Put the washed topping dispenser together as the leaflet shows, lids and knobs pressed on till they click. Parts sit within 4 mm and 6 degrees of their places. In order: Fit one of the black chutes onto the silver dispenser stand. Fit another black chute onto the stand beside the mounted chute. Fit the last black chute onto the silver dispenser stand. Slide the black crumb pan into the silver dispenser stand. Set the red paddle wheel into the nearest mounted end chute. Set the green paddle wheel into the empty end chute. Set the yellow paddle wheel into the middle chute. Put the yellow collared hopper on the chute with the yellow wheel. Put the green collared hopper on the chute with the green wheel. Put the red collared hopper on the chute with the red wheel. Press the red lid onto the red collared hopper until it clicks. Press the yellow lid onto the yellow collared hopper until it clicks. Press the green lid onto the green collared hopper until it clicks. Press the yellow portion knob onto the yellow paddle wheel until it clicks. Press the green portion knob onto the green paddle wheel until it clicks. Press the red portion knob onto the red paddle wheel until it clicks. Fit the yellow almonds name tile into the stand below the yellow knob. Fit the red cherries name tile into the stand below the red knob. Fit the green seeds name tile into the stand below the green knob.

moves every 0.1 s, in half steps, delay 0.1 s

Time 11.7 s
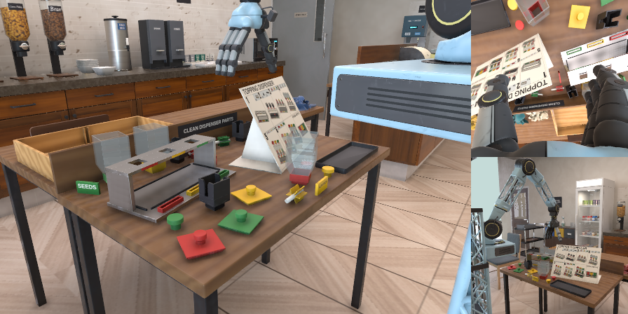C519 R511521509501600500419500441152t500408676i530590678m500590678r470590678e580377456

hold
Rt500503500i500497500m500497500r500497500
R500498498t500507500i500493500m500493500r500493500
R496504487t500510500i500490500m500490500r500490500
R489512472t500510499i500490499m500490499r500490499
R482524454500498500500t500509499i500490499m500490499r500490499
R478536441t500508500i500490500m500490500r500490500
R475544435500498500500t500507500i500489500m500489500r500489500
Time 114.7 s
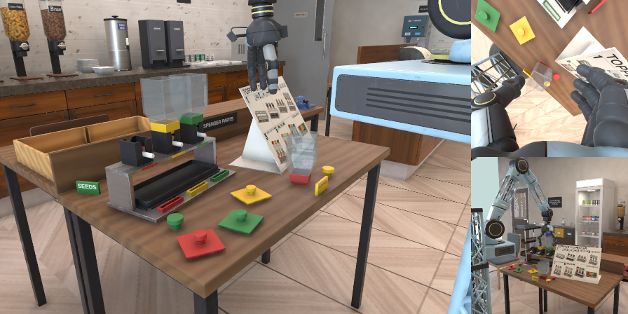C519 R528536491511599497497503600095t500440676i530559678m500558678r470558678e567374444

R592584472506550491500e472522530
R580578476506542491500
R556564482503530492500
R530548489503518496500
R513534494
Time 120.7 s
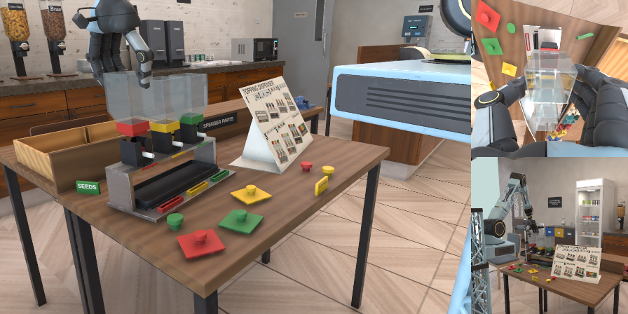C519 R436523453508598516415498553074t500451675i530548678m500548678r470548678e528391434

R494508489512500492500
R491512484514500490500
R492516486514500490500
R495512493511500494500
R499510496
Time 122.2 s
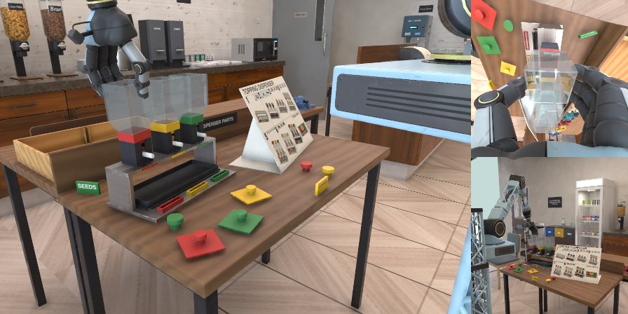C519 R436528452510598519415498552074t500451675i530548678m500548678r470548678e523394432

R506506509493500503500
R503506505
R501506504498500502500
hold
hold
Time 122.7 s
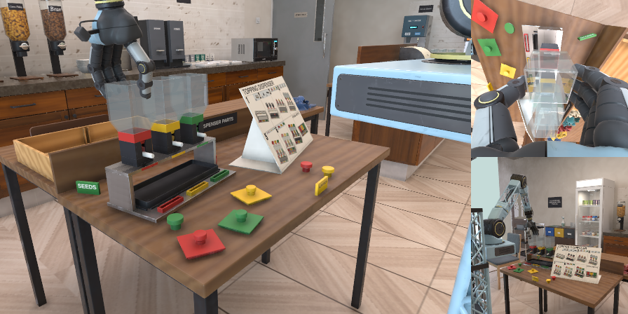C519 R436529453508598515415499552074t500451675i530548678m500548678r470548678e525393435

hold
Rt500520497i500489499m500489499r500489499
R502504500t500507500i500496500m500496500r500496500
Rt500499500i500501500m500501500r500501500
hold
Ri500501500m500501500r500501500
Rt500499500
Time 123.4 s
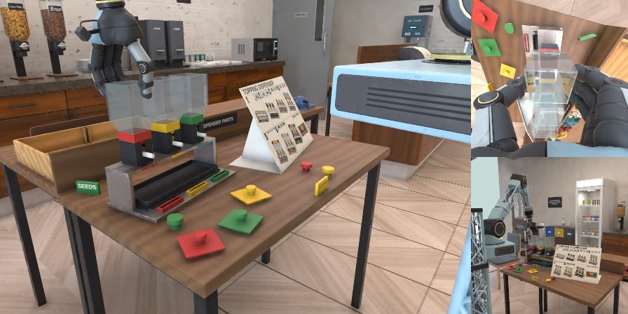C519 R436529453508599515415498552078t500449675i530550678m500550678r470550678e525394435

Rt500497500i500503500m500503500r500503500
Rt500493500i500507500m500507500r500507500
R500496500t500493500
R500488500t500495500i500503500m500503500r500503500
R500474500t500498500
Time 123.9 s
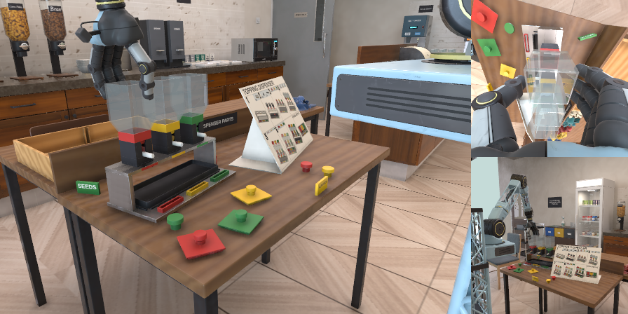C519 R437529453508598515415499552088t500444675i530555678m500555678r470555678e525394435

R500458502
R502446498t500504500i500497500m500497500r500497500
R509446494t500508500i500493500m500493500r500493500
R525452476498496502500t500511500i500490500m500490500r500490500
R549458452495494503500t500512500i500489500m500489500r500489500
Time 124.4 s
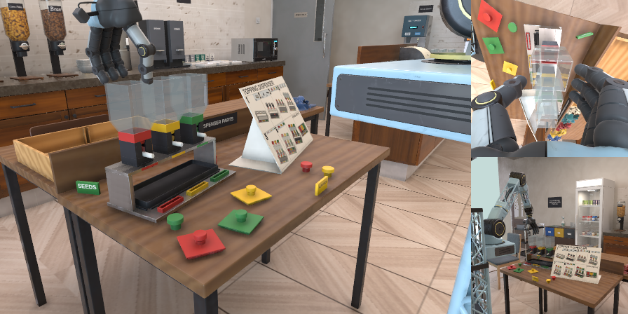C519 R438518452507599515415498552082t500446675i530552678m500552678r470552678e532387432

R569472431493492503500t500512500i500488500m500488500r500488500
R581494421491492503500t500512500i500488500m500488500r500488500
R579524421491492503500t500511500i500488500m500488500r500488500
R575550420493494503500t500506500i500497500m500497500r500497500
R569572421493494503500t500500501m500499500e510492488
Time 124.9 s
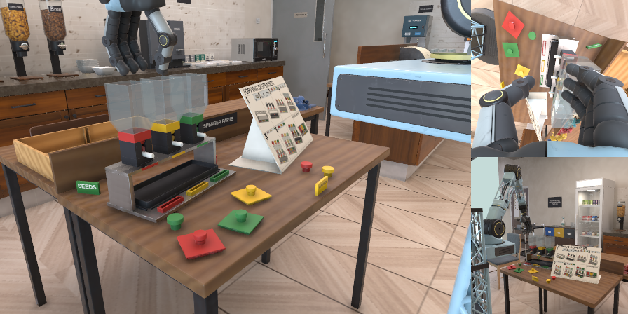C519 R455516434503599510411498546049t500462676i530535678m500535678r470535678e546377424

R562588426t500501500i500498500m500498500r500498500e491504494
R557598433496496501500t500504500
R550604436496496501500t500516496i500491498m500492498r500491498
R546610437493496503500t500502500i500499500m500498500r500499500
R541614444493496503500t500504499i500497500m500497500r500497500
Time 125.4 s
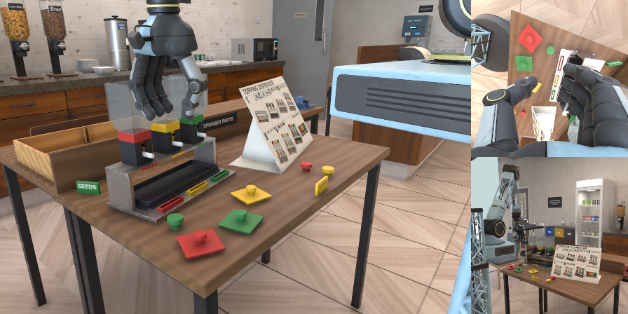C519 R470540416501600507410498543037t500470675i530530677m500530677r470530677e538380422

R538618450495494503500t500495502i500502501m500502501r500502501
R533618451495494503500
R531618453495496503500
R526616460495496503500t500498500
R522604467497496504500
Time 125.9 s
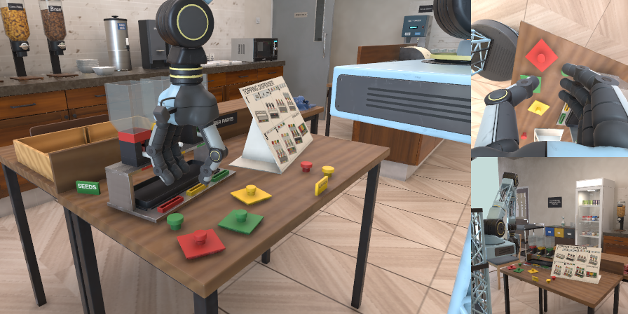C519 R478570404499600503408498539041t500467676i530532678m500531678r470531678e517395413

R514584478
R508560487500498502500
R503538496
R500522500
hold
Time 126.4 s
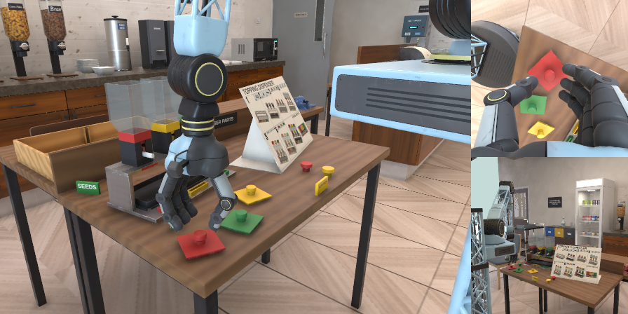C519 R481587400497600502407497537042t500466676i530532678m500531678r470531678e506405403

hold
hold
hold
hold
R501508504
R501520508498502502500t500502500i500499500m500498500r500499500
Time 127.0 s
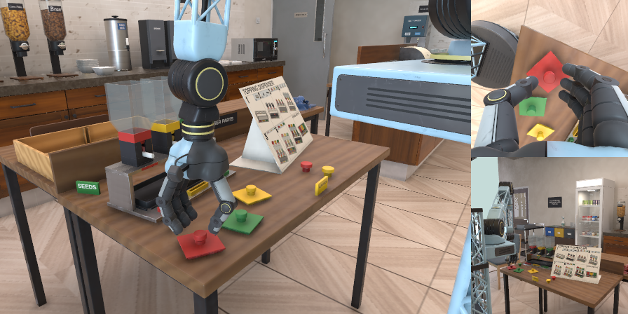C519 R481588399497600502407497537042t500466676i530532678m500531678r470531678e506405402

R501530506t500505500i500495500m500495500r500495500
R501532504t500508500i500492500m500492500r500492500
R502524500t500511500i500489500m500489500r500489500
R502516500t500502500i500499500m500499500r500499500
Rt500512496i500494498m500494498r500494498
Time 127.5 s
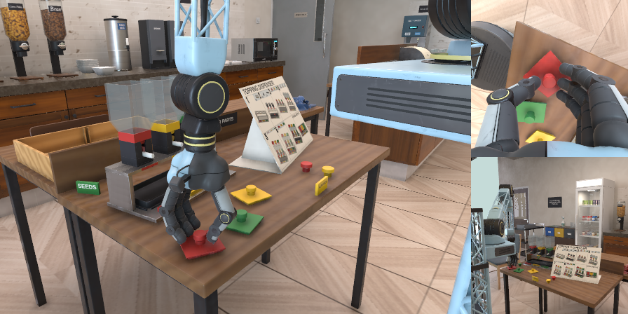C519 R481595401496600501408497538025t500474676i530523678m500523678r470523678e501411401

R500502500t500522491i500489496m500488496r500489496
Rt500530486i500484494m500483494r500484494
Rt500525488i500488496m500482494r500488496
Rt500523490i500492498m500477493r500492498
Rt500518492i500497500m500474492r500497500
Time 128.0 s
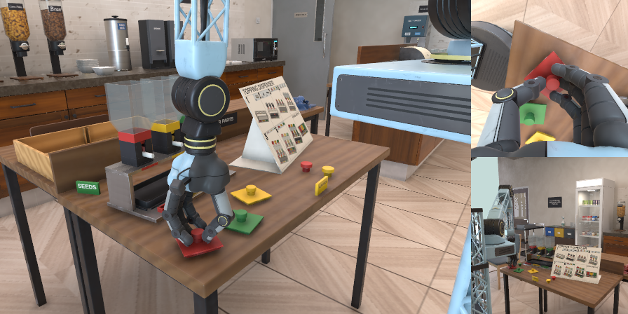C519 R481595401496600501408496538021t500483673i530510673m500527678r470510673e501411400

R500500500t500516494i500500501m500475493r500500501
R500494500t500514494m500478494
R500482502t500512495i500502501m500480495r500502501
R496460509500508498500t500510496i500503501m500481495r500503501
R490436521500518498500t500509497i500503502r500503502
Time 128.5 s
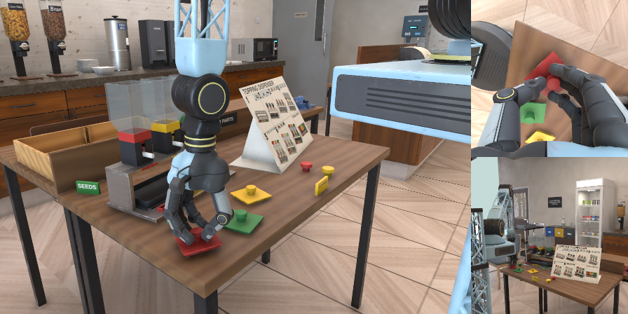C519 R481593401496600501408496538021t500483674i530508674m500528679r470508674e503408402

R483410536500528500500t500507498i500503502m500482495r500503502
R479392547498532500500t500506498i500503501r500503501e582424586
R478382555498534500500t500505498i500503501m500485496r500503501e594424586
R475380559500536500500t500504498i500503501r500503501e597430570
R478380555500538498500t500504499e595436548
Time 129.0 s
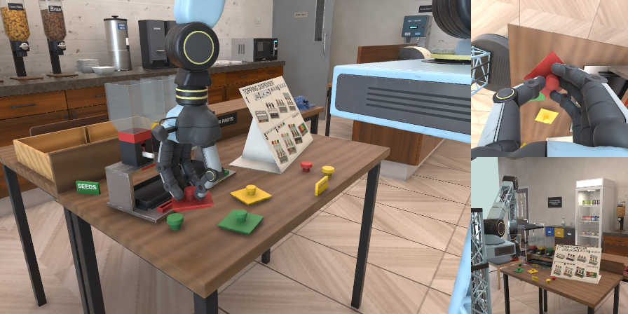C519 R476568411497600502421496561022t500481675i530513676m500526679r470513676e524390420

R478378555500538498500m500485496
R479380557498538498500t500507498
R479380557498538500500
R475384560500538500500
R470388564500536498500m500487496
